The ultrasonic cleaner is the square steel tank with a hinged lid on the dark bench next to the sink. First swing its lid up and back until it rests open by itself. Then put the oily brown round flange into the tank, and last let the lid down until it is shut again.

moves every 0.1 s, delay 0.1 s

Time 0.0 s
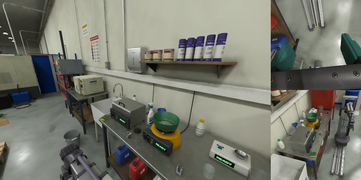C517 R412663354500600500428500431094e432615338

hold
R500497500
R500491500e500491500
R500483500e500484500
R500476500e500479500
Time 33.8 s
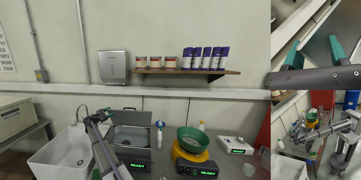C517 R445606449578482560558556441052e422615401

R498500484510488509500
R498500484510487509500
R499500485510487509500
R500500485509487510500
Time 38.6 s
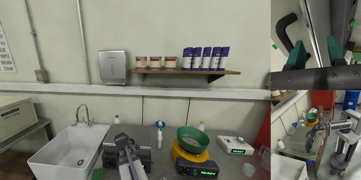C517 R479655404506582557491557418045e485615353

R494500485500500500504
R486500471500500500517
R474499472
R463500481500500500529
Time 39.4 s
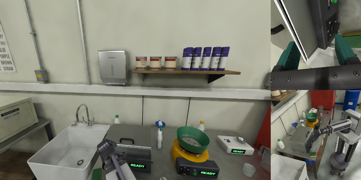C517 R459655390507582557491557419072e469615341

R457501478
R461501478
R475500486
hold
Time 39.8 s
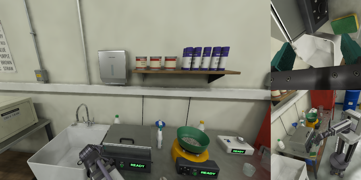C517 R439654379507582557491558419094e455615334

hold
hold
R499501500
hold
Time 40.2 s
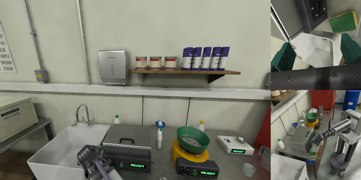C517 R439655379507582557491557419094e453615334

hold
R500500500
hold
hold
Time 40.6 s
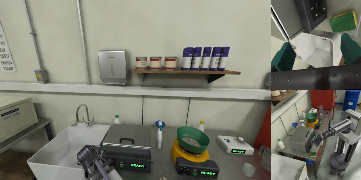C517 R438655379507582557491557418094e453615334

hold
hold
hold
hold
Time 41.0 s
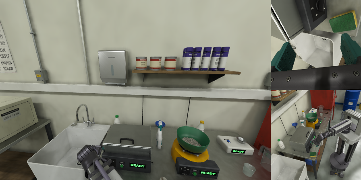C517 R438655379507582557491557419094e453615334

done
